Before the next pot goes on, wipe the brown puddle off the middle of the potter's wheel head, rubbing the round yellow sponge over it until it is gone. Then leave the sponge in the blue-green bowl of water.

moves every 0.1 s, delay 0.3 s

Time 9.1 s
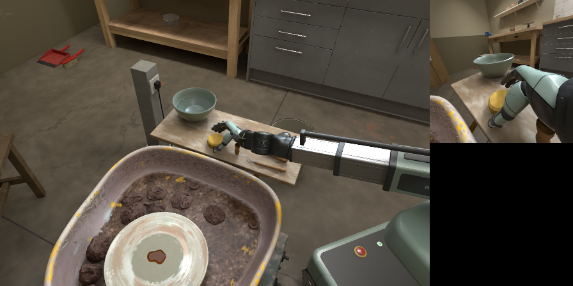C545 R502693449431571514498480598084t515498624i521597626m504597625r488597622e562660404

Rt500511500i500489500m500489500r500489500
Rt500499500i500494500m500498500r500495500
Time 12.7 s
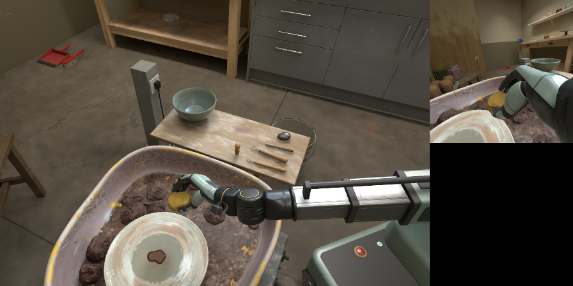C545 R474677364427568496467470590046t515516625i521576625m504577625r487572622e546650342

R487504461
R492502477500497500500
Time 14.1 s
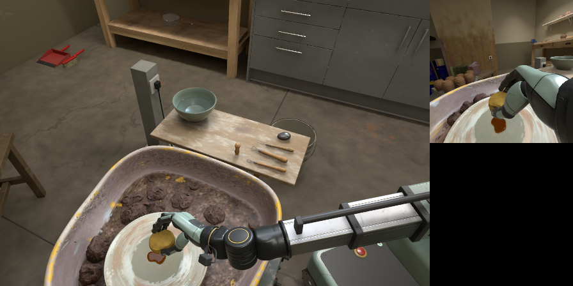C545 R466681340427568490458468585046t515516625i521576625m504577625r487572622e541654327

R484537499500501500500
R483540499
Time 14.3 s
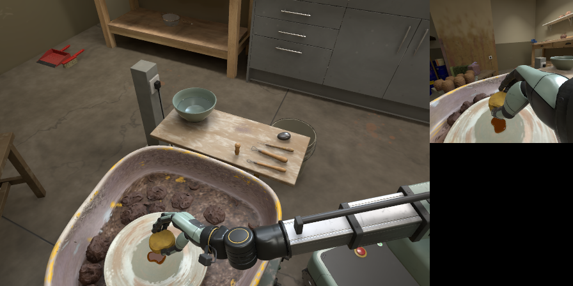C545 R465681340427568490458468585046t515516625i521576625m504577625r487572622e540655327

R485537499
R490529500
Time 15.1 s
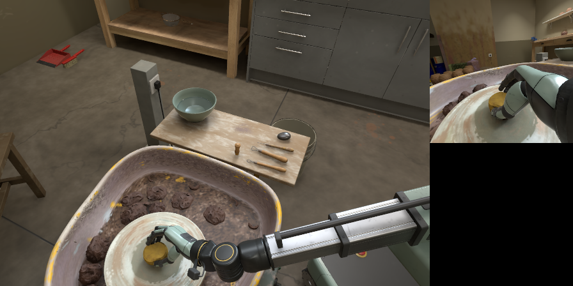C545 R459698339427568491459468585046t515516625i521576625m504577625r487572622e533669326

R501503501
hold
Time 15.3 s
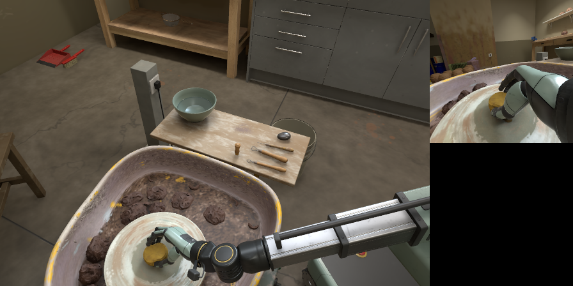C545 R459699339427568491459468585046t515516625i521576625m504577625r487572622e533670326

hold
hold
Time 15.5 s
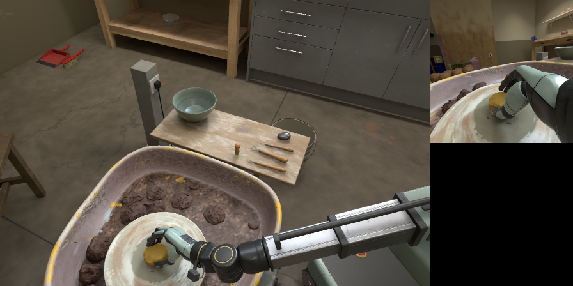C545 R459700339427568491459468585046t516516625i521576625m504577625r487572622e533670326

hold
R500499500
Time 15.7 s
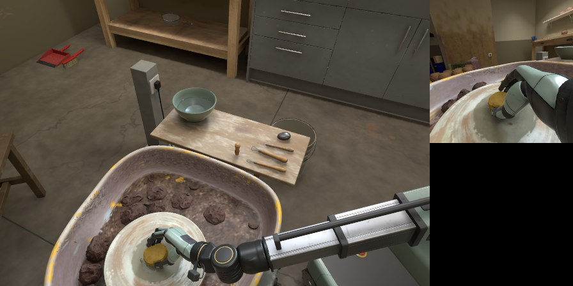C545 R459700339427568491459468585046t516516625i521576625m504577625r487572622e533671326

R502499501
R507499504
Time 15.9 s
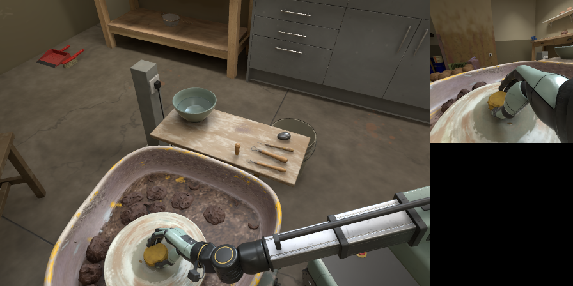C545 R459700339427568491459468585046t516516625i521576625m504577625r487572622e533671326

R511499510
R510499520
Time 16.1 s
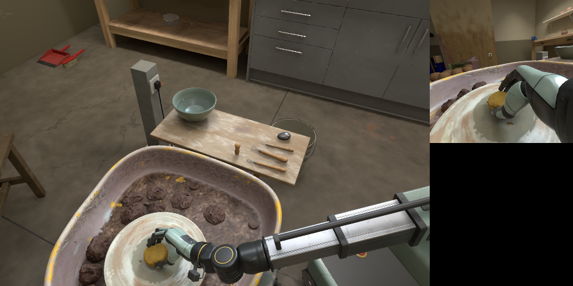C545 R459700339427568491459468585046t516516625i521576625m504577625r487572622e533671326

R501499525
R487499522
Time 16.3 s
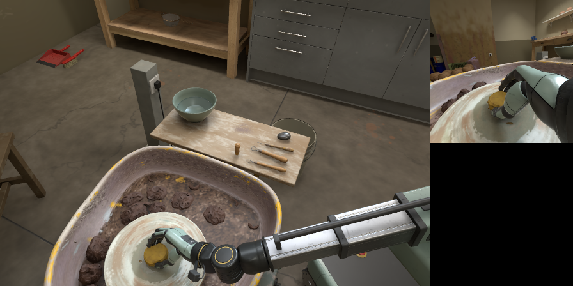C545 R460700339427568491459468585046t516516625i521576625m504577626r487572622e535671327

R474499510
R468499495
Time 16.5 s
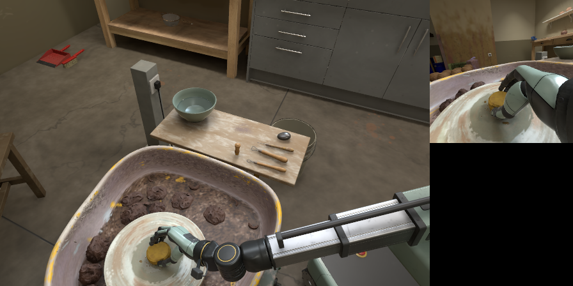C545 R461700342427568491459468585046t516516625i521576625m504577625r487572622e536671330

R471499481
R480499469
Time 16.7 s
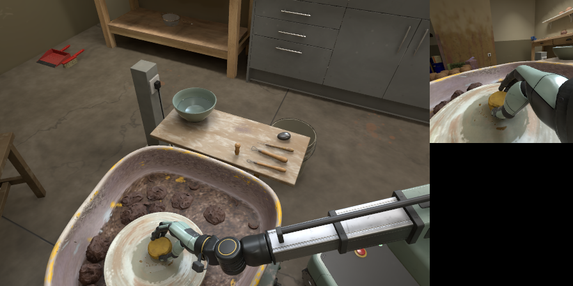C545 R461700345427568491459468585046t516516625i521576625m504577625r487572622e535671331

R493499464
R508499463
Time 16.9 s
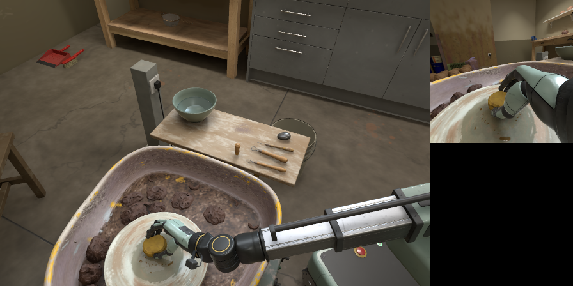C545 R455700345427568490459468585046t516516625i521576625m504577625r487572622e528671330

R521499468
R532499478499500501500
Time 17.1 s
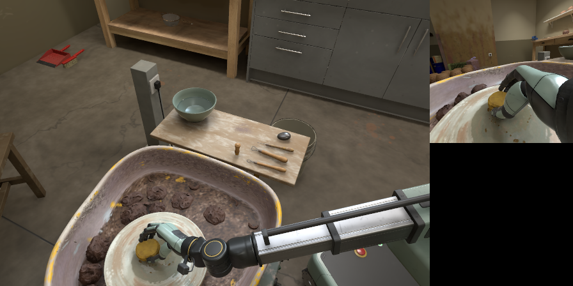C545 R452700342427568491459468585046t516516625i521576625m504577626r487572622e526671328

R538499491
R540499505
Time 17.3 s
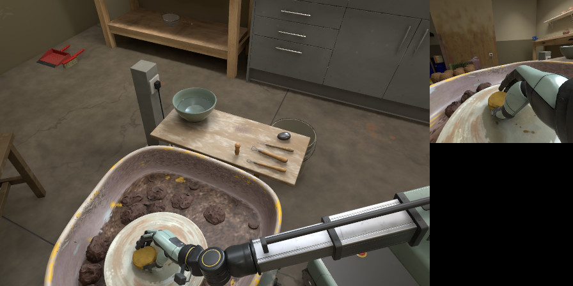C545 R452700336427568491459468585045t516516625i521576625m504577626r487572622e526671323

R536499518
R529499530
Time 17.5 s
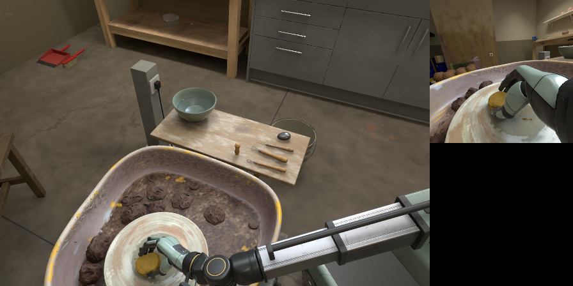C545 R457700331427568491459468585045t516516625i521576625m504577626r487572622e533671319

R520499538
R510499542
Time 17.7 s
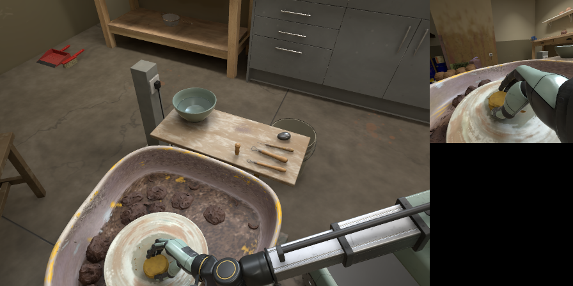C545 R463700332427567490459468585045t516516625i521576625m504577626r487572622e539671320

R500499543
R489499541
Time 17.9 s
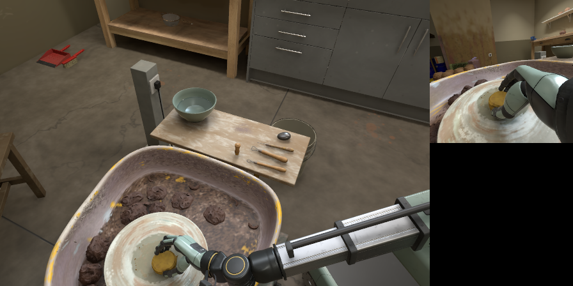C545 R467700336427567490459468585046t516516625i521576625m504577626r487572622e542671325

R479499536
R470499530
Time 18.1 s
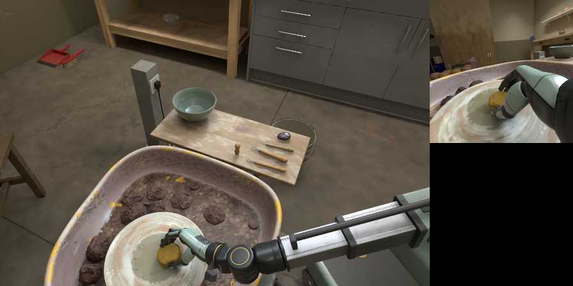C545 R469700342427567490459468585046t516516625i521576625m504577626r487572622e543671330

R463499520
R459499509
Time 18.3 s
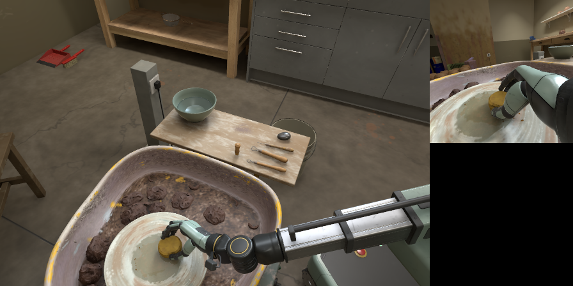C545 R467700348427567490459468585046t516516625i521576625m504577626r487572622e541671335

R458498497
R460499486
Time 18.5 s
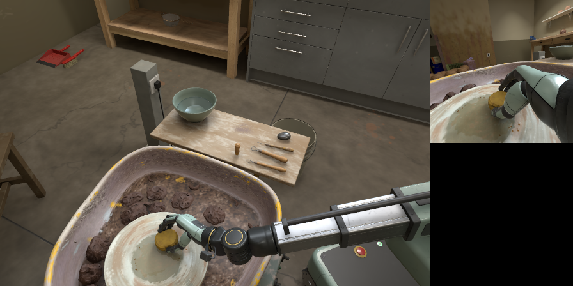C545 R463700352427567490459468585046t516516625i521576625m504577626r487572622e536671338

R464499477
R470499469
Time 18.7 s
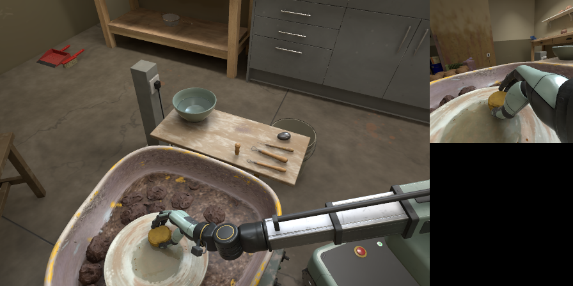C545 R457700354427567490459468585046t516516625i521576625m504577626r487572622e530671338

R477499464
R486498460
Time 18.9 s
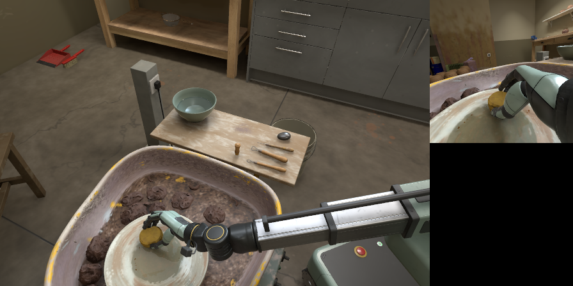C545 R451700352427567490459468585045t516516625i521576625m504577626r487572622e524671336

R495499457500500500500
R504498457
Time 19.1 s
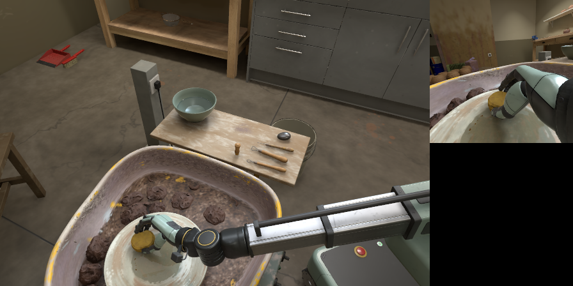C545 R446700347427567490459468585045t516516625i521576625m504577626r487572622e520671332

R513499459
R521499463
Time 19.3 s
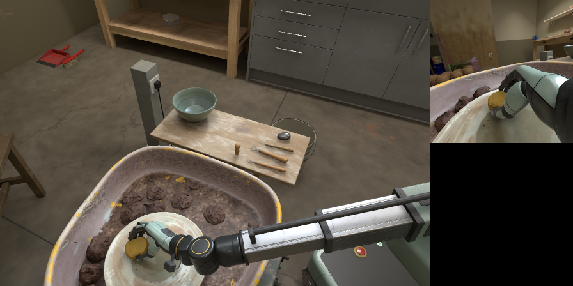C545 R444700343427567490459468585045t516516625i521576625m504577626r487572622e519671329

R529499468
R535499475
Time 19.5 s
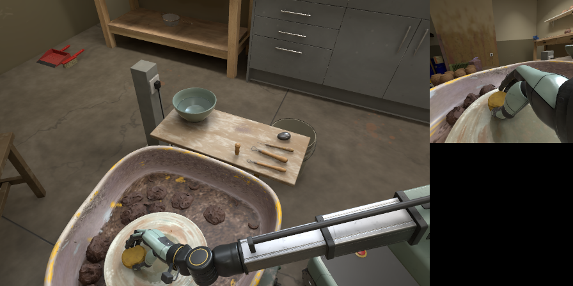C545 R444700336427567490459468585045t516516625i521576625m504577626r487572622e518671323

R540499482
R543499491
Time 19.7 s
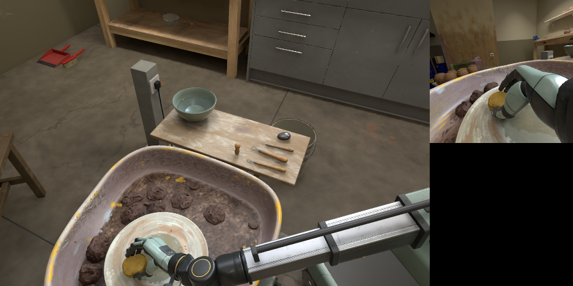C545 R447700329427567491459468585045t516516625i521576625m504577626r487572622e523671316

R544499500
R543499510
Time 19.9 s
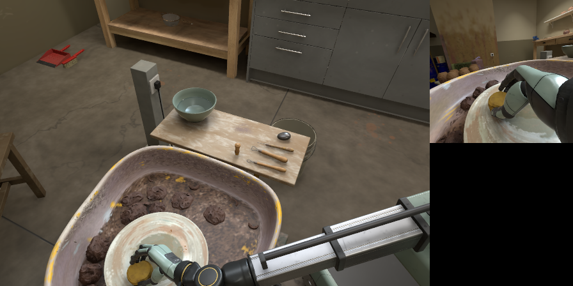C545 R451700326427567491459468585045t516516625i521576625m504577626r487572622e525671314

R540499518
R536499526
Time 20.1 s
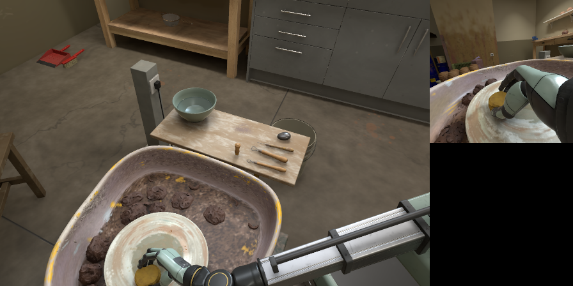C545 R459700323427567490459468585045t516516625i521576625m504577626r487572622e534671312

R530499532
R523497535
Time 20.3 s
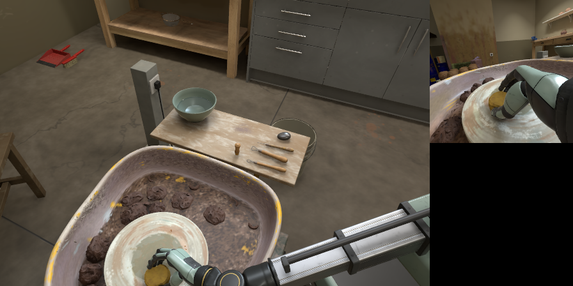C545 R465700325427567490459468585045t516516625i521576625m504577626r487572622e541671314

R517493535
R513484535
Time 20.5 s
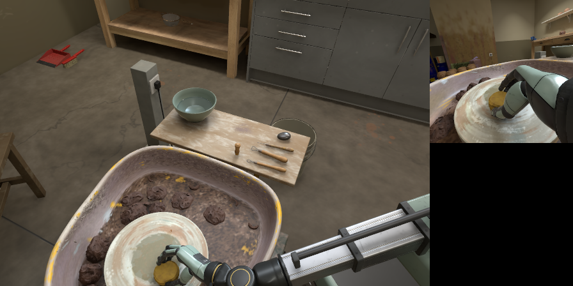C545 R470700328427567490459468585046t516516625i521576625m504577626r487572622e546670318

R511475536
R511469544
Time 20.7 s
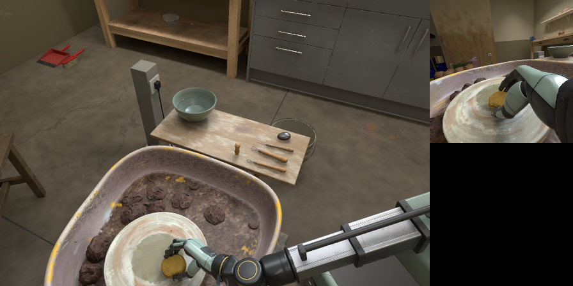C545 R474700333427567490459468585046t516516625i521576625m504577626r487572622e549670323

R512467550
R513469556
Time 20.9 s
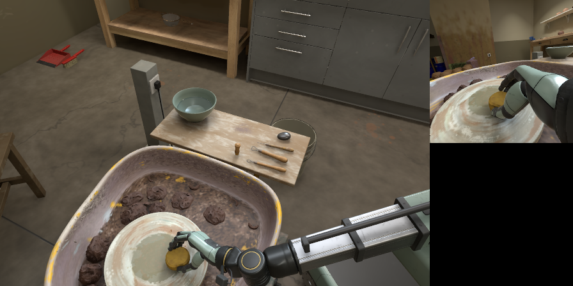C545 R476698338427567490459468585046t516516625i521576625m504577626r487572622e550667327

R512472554
R510477544
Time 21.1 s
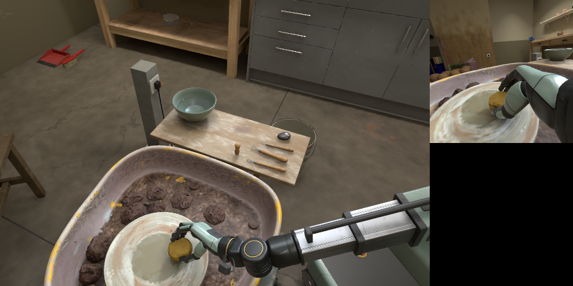C545 R477694345427567490459468585046t516516625i521576625m504577626r487572622e552663333

R507484532
R504490518
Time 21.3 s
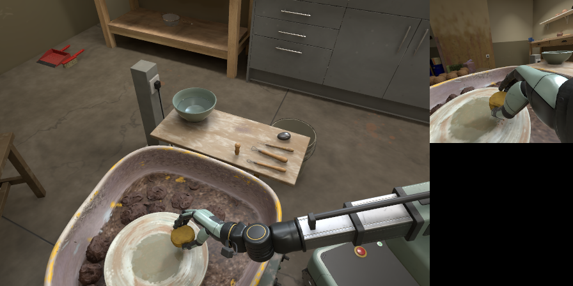C545 R479689353427567490459468585046t516516625i521576625m504577626r487572622e554660340

hold
hold
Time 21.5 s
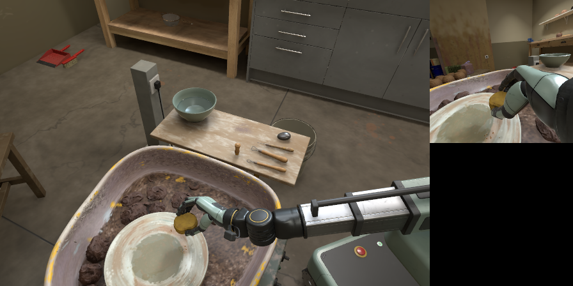C545 R480686360427567490459468585046t516516625i521576625m504577626r487572622e556657344

hold
R501499501
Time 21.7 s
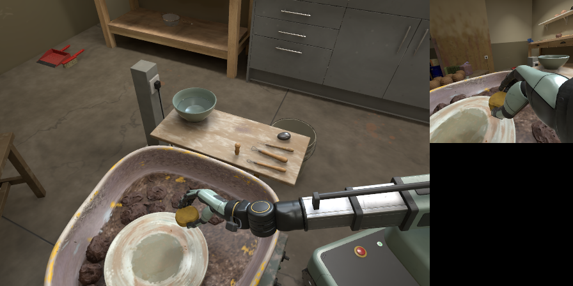C545 R481684362427567490459468585046t516516625i521576625m504577626r487572622e556656346

hold
R501500499
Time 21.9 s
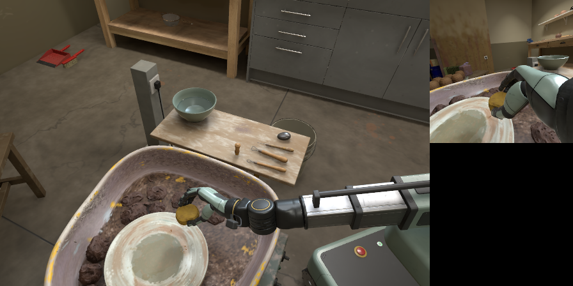C545 R481684363427567490459468585046t516516625i521576625m504577626r487572622e556656346

R500502493
R499506483
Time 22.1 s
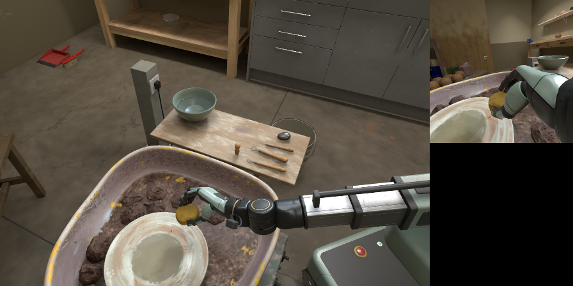C545 R481684363427567490459468585046t516516625i521576625m504577626r487572622e556656346

R499512468
R498517454
